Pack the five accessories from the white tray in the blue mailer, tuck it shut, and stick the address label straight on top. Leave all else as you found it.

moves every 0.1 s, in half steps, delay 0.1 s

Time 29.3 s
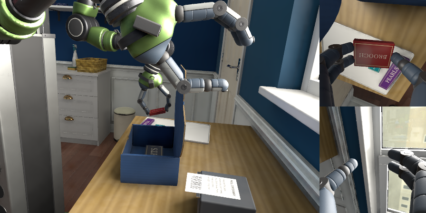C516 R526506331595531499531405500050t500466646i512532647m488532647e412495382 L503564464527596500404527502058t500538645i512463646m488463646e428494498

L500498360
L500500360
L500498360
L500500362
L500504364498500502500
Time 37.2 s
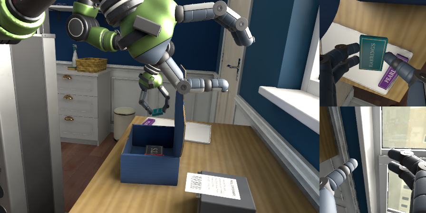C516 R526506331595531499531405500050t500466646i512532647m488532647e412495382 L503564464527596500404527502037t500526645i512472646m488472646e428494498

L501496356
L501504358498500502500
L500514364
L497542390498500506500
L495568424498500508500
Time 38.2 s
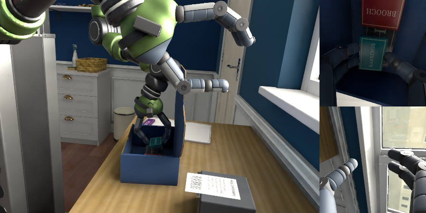C516 R526506331595531499531405500050t500466646i512532647m488532647e412495382 L503582427522598500402522501037t500526645i512472646m488472646e451495485

Lt500501500i500499500m500499500
Lt500502500i500498500m500498500
Lt500503500i500498500m500498500
hold
hold
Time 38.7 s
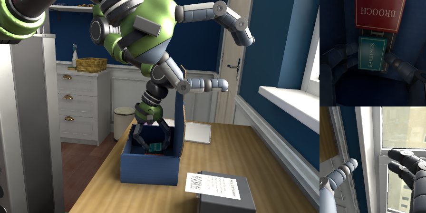C516 R526506331595531499531405500050t500466646i512532647m488532647e412495382 L503584427520598500402520501041t500527644i512469647m488469647e452495484

Lt500503501
L498502502
L498488502500500498500t500504501
L500464502500500496500
L500434506502500492500t500504501i500501500m500501500
L503406516500500490500t500502500
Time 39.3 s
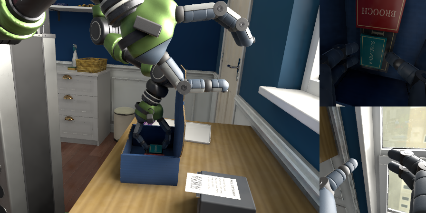C516 R526507331595531499531405500050t500466646i512532647m488532647e412495382 L503579427522598500402522501045t500531645i512469647m488469647e450496486

L502406542499500488500t500501500
L500426578t500499500m500501500
L497456606502500494500t500499500
L496480624
L494496630
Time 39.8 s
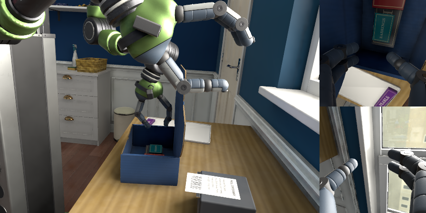C516 R526506331595531499531405500050t500466646i512532647m488532647e412495382 L504566440527596499404527501044t500531645i512470647m488470647e438495496

L492504633500502502500
L488510631500504504500
L486516629502508506500
L484522627504512510500
L482530627505516512500
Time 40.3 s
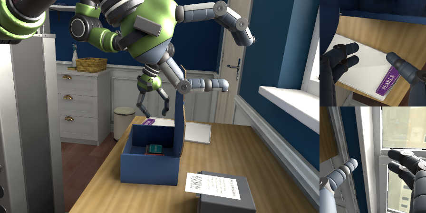C516 R526506331595531499531405500050t500466646i512532647m488532647e412495382 L502567467525597498403525504044t500531645i512470647m488470647e425493496

L480534625505518516500
L476538625505520518500
L476540623505520518500
L476540623505522518500
L479538611505520516500
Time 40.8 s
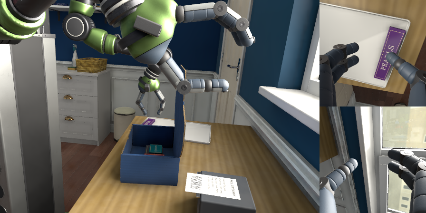C516 R526507331595531499531405500050t500466646i512532647m488532647e412495382 L498575493513599498403514518044t500531645i512470647m488470647e425493488

L482530593505516514500
L487522565502512510500
L494512536502506506500
hold
hold
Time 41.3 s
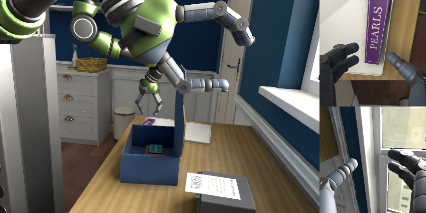C516 R526506331595531499531405500050t500466646i512532647m488532647e412495382 L495580509505600498404506527044t500531645i512470647m488470647e430494486

hold
hold
L500520500
L502540500502502502500
L502550500502502504500
L502546500502502506500
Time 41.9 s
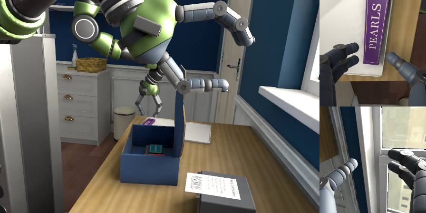C516 R526506331595531499531405500050t500466646i512532647m488532647e412495382 L495584509504600499404504528044t500531645i512470647m488470647e433495486

L504532498
L506516498500500504500
L510504498
L512500497
L512500497
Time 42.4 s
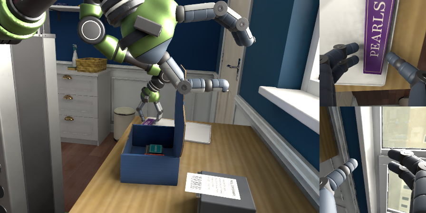C516 R526506331595531499531405500050t500466646i512532647m488532647e412495382 L497589508501600500404501528044t500531645i512470647m488470647e437495488

L510504498
L506508498
L502510498i500504500m500504500
L496508500i500507500m500507500
L492506502t500496499i500503499m500502499
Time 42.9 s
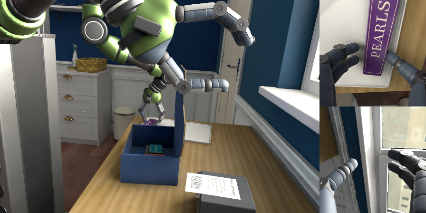C516 R526506331595531499531405500050t500466646i512532647m488532647e412495382 L498591508501600500404501528042t500531645i512472647m488472647e439495488

Lt500491499i500504499m500504499
Lt500488497i500507498m500507498
hold
Lt500491498i500507499m500508499
hold
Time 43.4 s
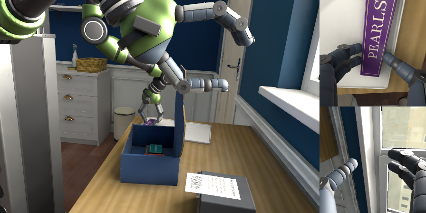C516 R526506331595531499531405500050t500466646i512532647m488532647e412495382 L497591508501600500404501528032t500525644i512476646m488476646e439495488

hold
L498474500500500494500m500507498
L500444496498498490500
L505416478497490484500
L510402453495482478500
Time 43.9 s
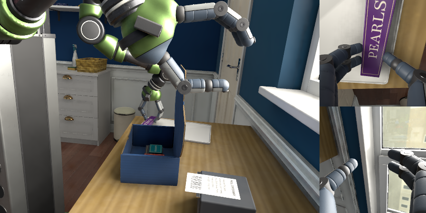C516 R527506331595531499531405500050t500466646i512532647m488532647e412495382 L498584507506600499404506526031t500525644i512476646m488476646e433495487

L513404427495474474500
L518412405495468472500
L519428387495468474500
L516442375495474478500
L510462367495482486500
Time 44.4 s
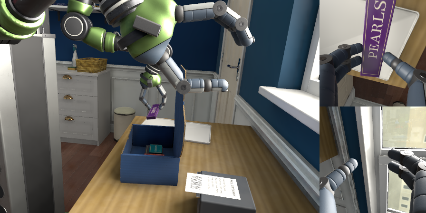C516 R526506331595531499531405500050t500466646i512532647m488532647e412495382 L502566487524597500403524506031t500525644i512476646m488476646e421492491

L506478362496490492500
L503490358
L501496356
L501500356
L501502356498500500500
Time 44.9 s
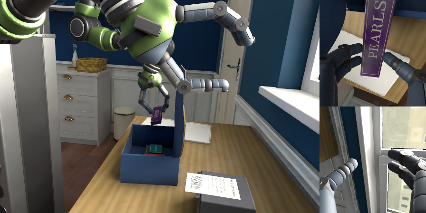C516 R526506331595531499531405500050t500466646i512532647m488532647e412495382 L504563458528596501404528502031t500525644i512476646m488476646e430494498

L501502356
L500508360498500502500
L498528380498500504500
L496552404498500508500
L493572442498500510500
